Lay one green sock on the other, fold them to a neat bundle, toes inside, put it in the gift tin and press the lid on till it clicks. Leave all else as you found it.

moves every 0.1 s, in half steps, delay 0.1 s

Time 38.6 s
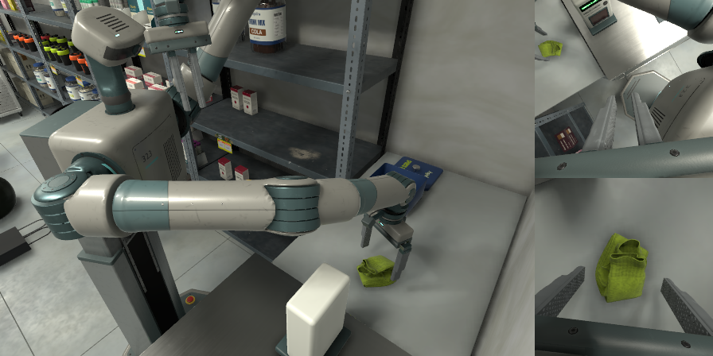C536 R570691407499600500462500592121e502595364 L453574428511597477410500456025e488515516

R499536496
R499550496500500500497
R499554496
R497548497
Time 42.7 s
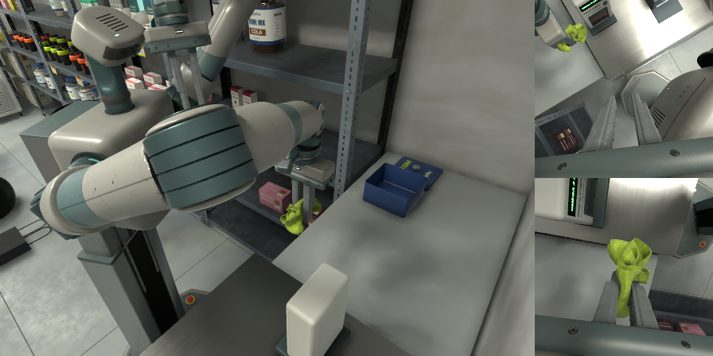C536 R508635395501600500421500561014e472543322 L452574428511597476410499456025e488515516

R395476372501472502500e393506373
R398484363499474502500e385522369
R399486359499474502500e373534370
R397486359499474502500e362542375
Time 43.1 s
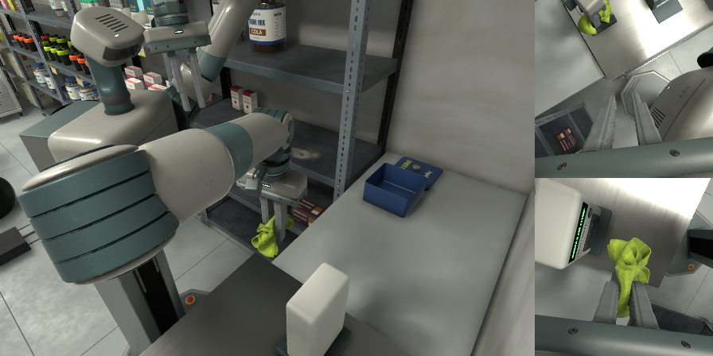C536 R491631374500600500413500548014e452545301 L452574428511597477410500456025e488515516

R397486359499474502500e352552381
R397486359499474502500e343564390
R399486359499474502500e336578400
R399488359499474502500e331590414
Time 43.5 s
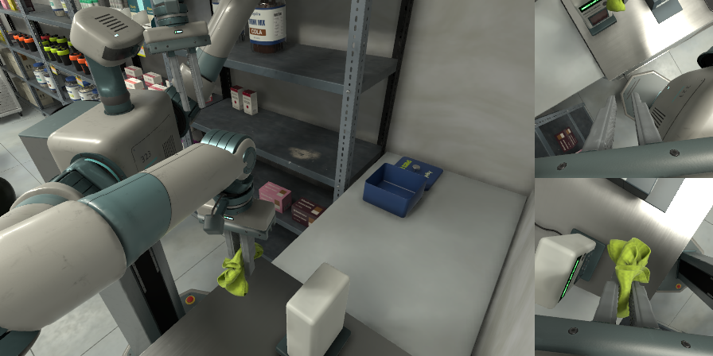C536 R473629347500600501406500534014e426555281 L452574428511597477410500456025e488515516

R400488361499474502500e331602428
R401488365498474501500e338608447
R407488373498476501500
R424490398496480501500
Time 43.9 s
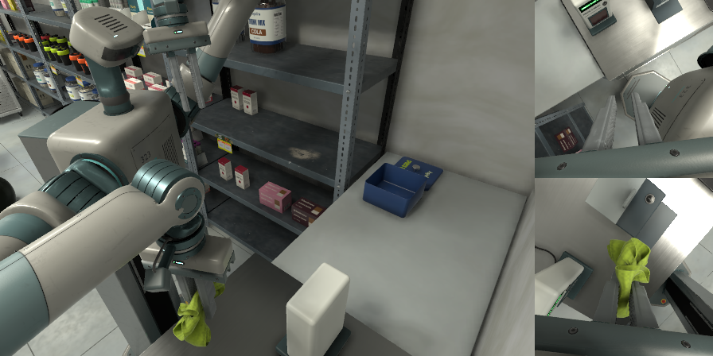C536 R459627328501600501403500522014e397573270 L452574428511597477410500456025e488515516

R444492426497484503500
R469494459
R485496481
hold
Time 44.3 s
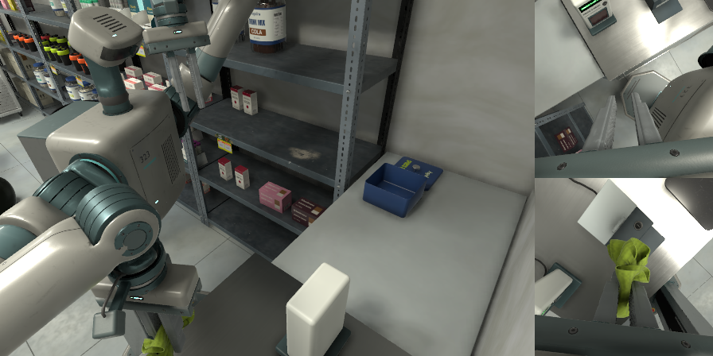C536 R452627318500600500401500516014e387581269 L452574428511597477410500456025e489515516

hold
hold
hold
R499498502
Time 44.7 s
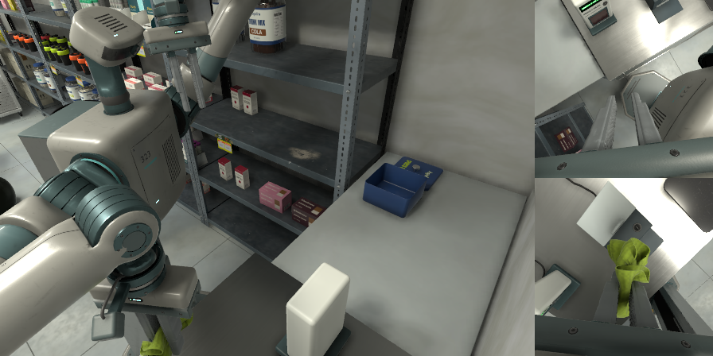C536 R452627317499600500401499516014e387582269 L452574428511597477410500456025e489515516

hold
R502498506500498500500
R502498508
R502498506
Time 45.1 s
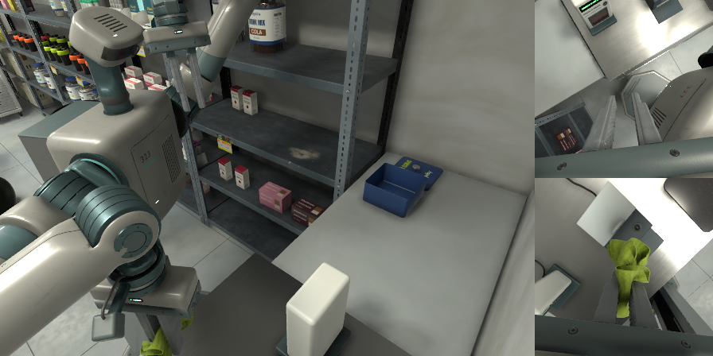C536 R452627318499600500401499516014e388581269 L452574428511597477410500456025e489515516

hold
hold
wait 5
B500500501
B502502507
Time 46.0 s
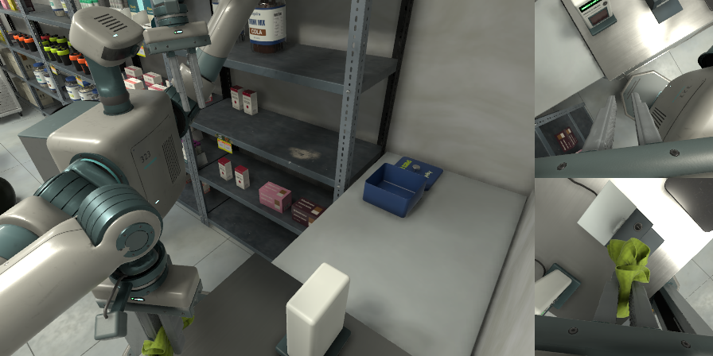C536 R452627318499600500401499515014e388581269 L452574428511597477410500456025e488515516

B505505516
B508509526
B510512534
B512515543
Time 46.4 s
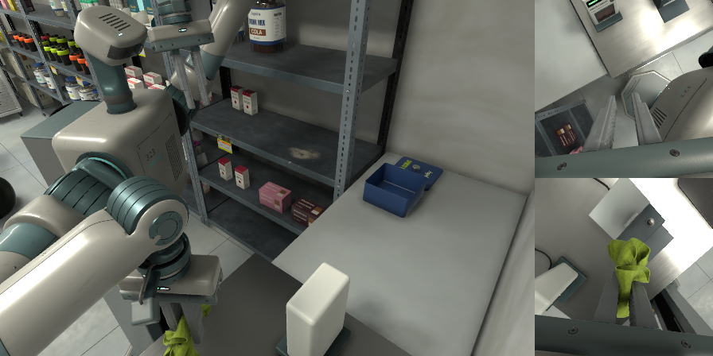C536 R464627325499600500400499508014e404581272 L456574434513597478414500450025e486515526

B514517551
B516520559
B517522565
B519524570
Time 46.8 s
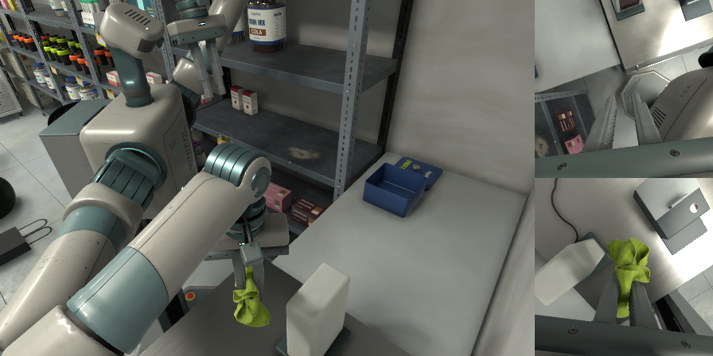C536 R491627345499600500400499491014e440581283 L464574452516597480423500436025e478515547

B520525574
B521526578
B521527581
B522528582
